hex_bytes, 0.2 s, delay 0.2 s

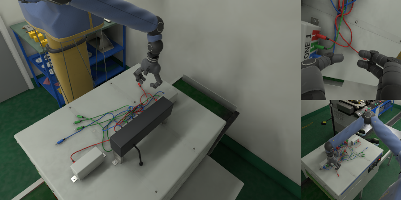R 55 812 856, -8 100 2, -89 -8 44, 36, tips 0 -30 159, 15 29 160, -15 28 160. Base. Camera 887, 7 74 67, 100 -9 0

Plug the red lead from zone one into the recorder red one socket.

7448A082D86C820419C31800800800800800800800800800800800800
